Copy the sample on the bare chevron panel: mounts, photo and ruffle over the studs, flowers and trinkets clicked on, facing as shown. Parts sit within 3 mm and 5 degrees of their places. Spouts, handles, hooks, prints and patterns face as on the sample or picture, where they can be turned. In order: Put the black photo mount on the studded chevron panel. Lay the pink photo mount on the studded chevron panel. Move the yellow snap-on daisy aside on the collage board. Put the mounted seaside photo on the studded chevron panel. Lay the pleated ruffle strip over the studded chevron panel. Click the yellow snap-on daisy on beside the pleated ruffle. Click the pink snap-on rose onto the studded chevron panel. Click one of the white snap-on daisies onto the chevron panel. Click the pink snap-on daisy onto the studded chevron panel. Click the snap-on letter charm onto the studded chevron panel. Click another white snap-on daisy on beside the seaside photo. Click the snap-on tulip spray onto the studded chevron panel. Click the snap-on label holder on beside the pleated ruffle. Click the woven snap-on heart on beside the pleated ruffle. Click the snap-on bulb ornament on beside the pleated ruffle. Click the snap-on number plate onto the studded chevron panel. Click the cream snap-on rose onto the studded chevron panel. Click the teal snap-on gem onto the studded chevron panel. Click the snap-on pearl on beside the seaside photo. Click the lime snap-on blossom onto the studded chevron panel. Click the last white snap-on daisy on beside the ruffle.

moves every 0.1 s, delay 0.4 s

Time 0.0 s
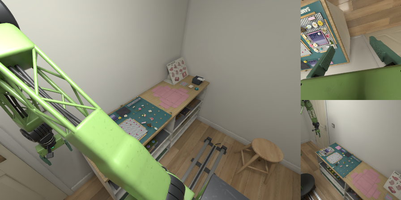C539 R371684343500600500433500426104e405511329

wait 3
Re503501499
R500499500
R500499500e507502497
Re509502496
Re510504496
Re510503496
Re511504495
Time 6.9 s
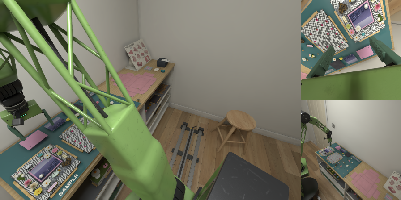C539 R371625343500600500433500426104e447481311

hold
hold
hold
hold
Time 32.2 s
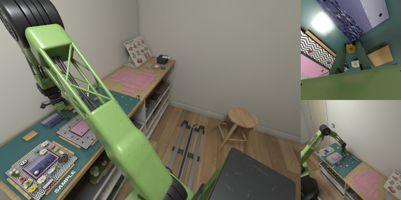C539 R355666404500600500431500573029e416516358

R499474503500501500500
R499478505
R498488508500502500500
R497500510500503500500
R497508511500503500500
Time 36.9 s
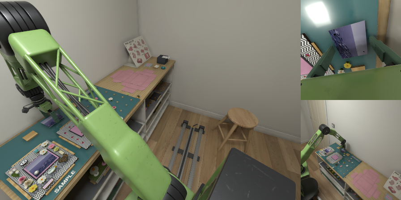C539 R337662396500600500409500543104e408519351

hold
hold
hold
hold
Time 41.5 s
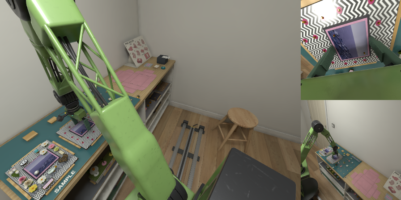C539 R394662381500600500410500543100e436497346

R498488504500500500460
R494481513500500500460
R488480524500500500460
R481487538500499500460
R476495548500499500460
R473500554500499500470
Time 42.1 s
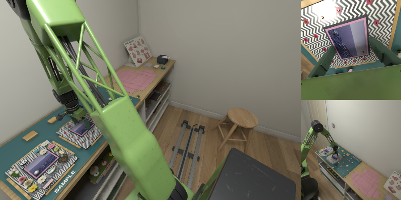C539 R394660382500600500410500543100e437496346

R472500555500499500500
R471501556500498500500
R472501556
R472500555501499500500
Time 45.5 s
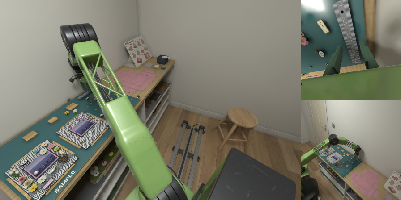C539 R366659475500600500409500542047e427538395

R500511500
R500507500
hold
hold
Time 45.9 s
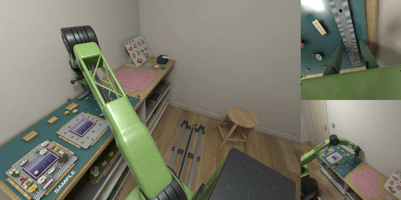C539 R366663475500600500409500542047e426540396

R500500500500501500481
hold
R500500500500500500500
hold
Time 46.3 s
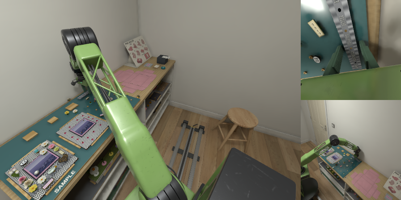C539 R366666475500600500409500542047e426542397

hold
hold
R501494498500500500494
R502487495
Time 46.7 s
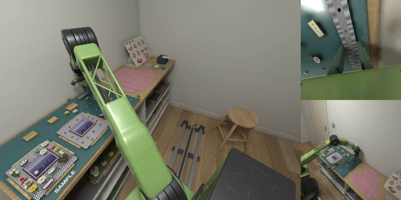C539 R366666475500600500410500543033e426542397

R507480485
R512479473
R519483458
R523493448
R526499443
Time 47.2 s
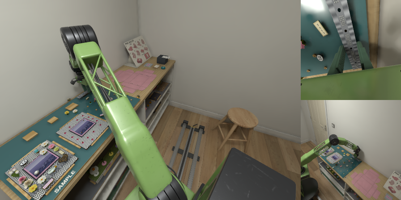C539 R367662474500600500410500543033e426539396

R526500442
R526499442
R526500442
R527500442
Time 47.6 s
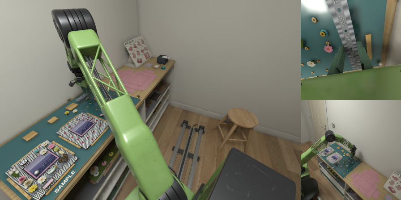C539 R375657455500600501410499543033e432525385

R527500441
R526500441
R526499442
R526500442
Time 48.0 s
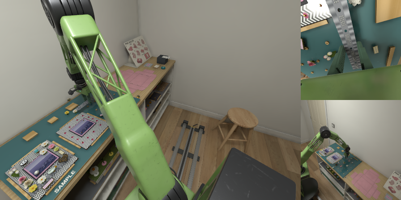C539 R386657430500600501410499543033e437511372

R526500442
R526500442
R526500443
R523503449
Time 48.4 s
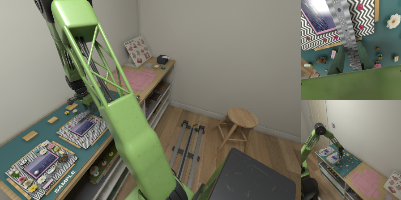C539 R398657406500600501410499543033e442500359

R519506458
R512509473
R506508486
R502506495
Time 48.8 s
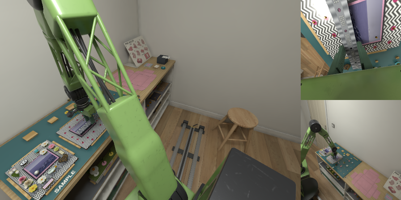C539 R409657381500600501410499543033e447492346

hold
hold
hold
hold
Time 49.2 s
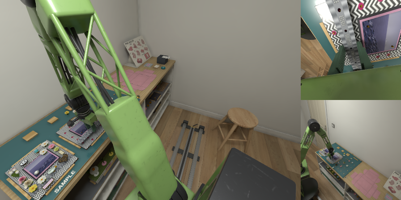C539 R414661371500600500410500543033e446490342

R500504500
R500508501
R500509501
R500507500
R500506500
R500505500
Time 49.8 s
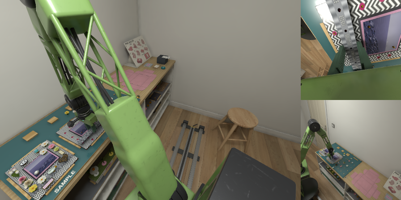C539 R414661371500600500410500543033e446491343

R500504500
R500503500
hold
hold
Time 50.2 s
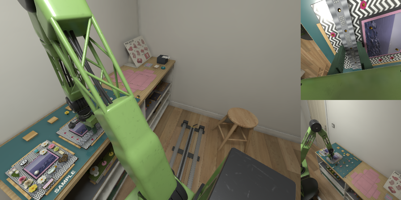C539 R414665371500600500410500543033e443493345

hold
R500500500500500500510
R500500500500500500508
hold
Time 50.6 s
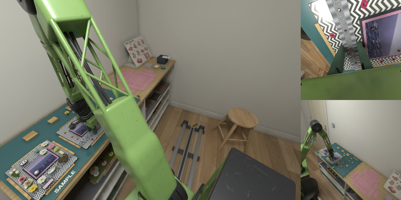C539 R414666371500600500410500543033e442494346

hold
hold
hold
R500494500
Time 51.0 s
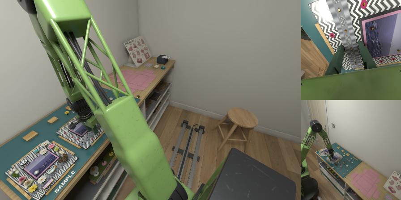C539 R414666371500600500410500543041e442493346

R498487502
R490480507
R480478513500499500500
R467484522500498500500
R456493530500498500500
R448501536500498500500
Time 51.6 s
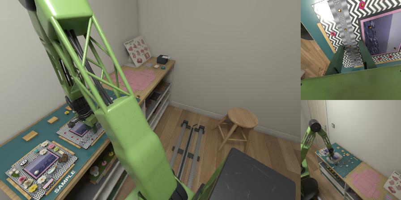C539 R413662372500600500410500543041e444492344

R447501536500498500500
R446500536500498500500
R446501537500498500500
R447501537501498501500
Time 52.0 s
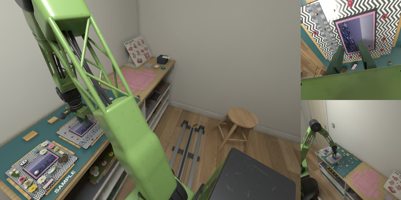C539 R398657382500600500409500541041e443492343

R448501536501498501500
R453500532500498501500
R460501527500498501500
R474503518
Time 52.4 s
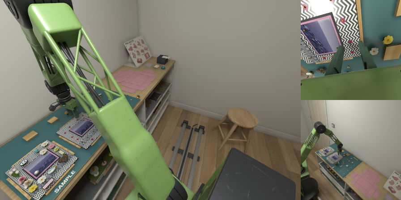C539 R378657396501600499408501538041e431502351

R487506509
R495505503
R499502501
R500501500
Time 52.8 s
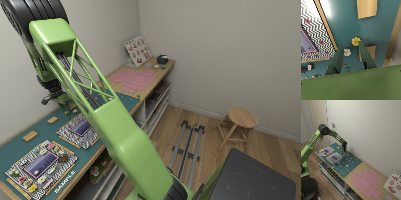C539 R356657410500600499406500535041e421512358

hold
hold
R499505500
R499511499
R499515499
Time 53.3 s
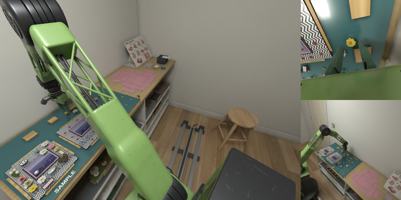C539 R354659412500600500406500535041e419515359

R500514500
R500511500
R500507500
hold
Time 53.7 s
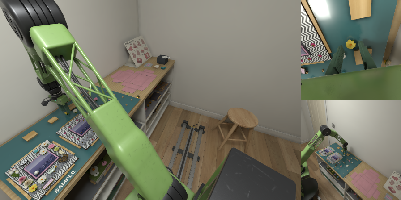C539 R354662411500600500406500535041e418516360

R500501500
R500500500500500500483
hold
hold
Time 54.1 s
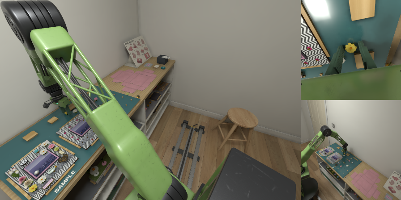C539 R354666411500600500406500535041e416518362

hold
hold
hold
R500495500500500500494
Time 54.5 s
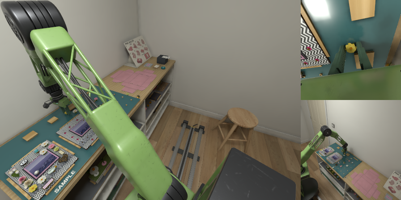C539 R354666411500600500406500535031e416518362

R501488499
R505478495500502500500
R510473488500505500500
R520478476500510500500
R530489466500514499500
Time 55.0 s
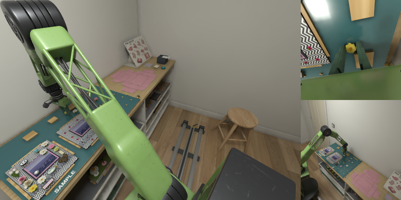C539 R354665411500600500406500535030e416518361

R536496459500517499500
R539499455500519500500
R541500454499520500500
R541500454499520500500
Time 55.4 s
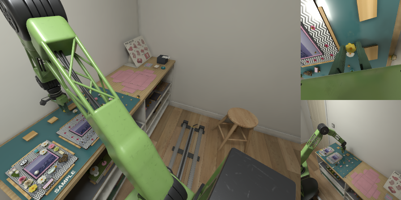C539 R360656404499600500411499545030e422510355

R541500453499520499500
R541499453500519499500
R540499454500519499500
R539500455499519500500
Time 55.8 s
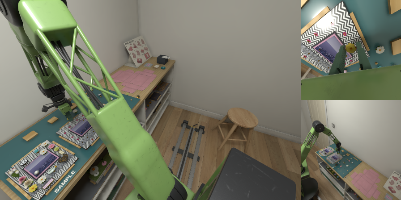C539 R377655385499600500427499568030e431499345

R535503460499517500500
R529506467499514500500
R518508479499509499500
R509507490500504499500
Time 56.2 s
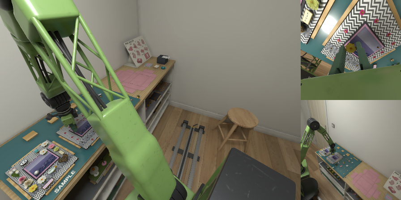C539 R394655365500600501449499586030e439491335

R503505496
R501503499
R500501500
hold
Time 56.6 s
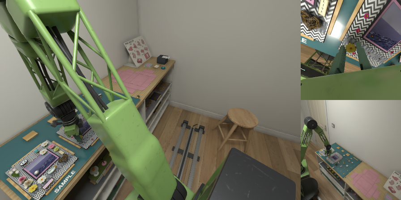C539 R405657353500600500465500594030e442487329

hold
R500504500
R500508500500501500500
R500510500
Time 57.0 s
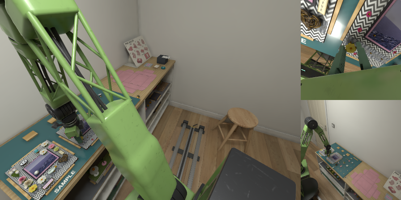C539 R405658353500600500465500594030e441488329

R500509500
R500509500
R500509500
R500506500
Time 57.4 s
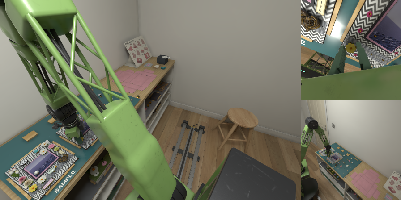C539 R405661353500600500466500594030e440489330

hold
R500502500
R500501500
R500500500
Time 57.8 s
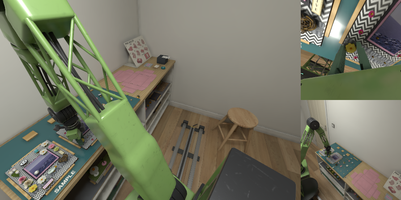C539 R405664353500600500466500594030e437491332

hold
hold
R500500500500500500510
R500500500500500500507
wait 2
R500497500
R500492500
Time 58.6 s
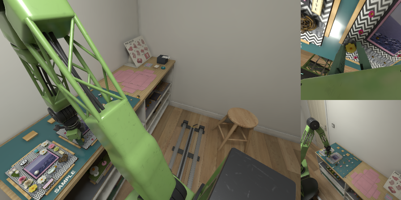C539 R405663353500600500466500594032e437491332

R502486503500498500500
R504484509500494500500
R508487521500488500506
R514494535499480500500
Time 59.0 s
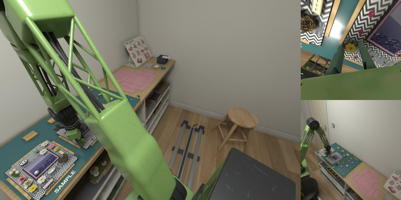C539 R405663353500600500466500594039e437491332

R518498546500474500500
R520500549500472500500
R520500550500471500500
R521501552500470500500
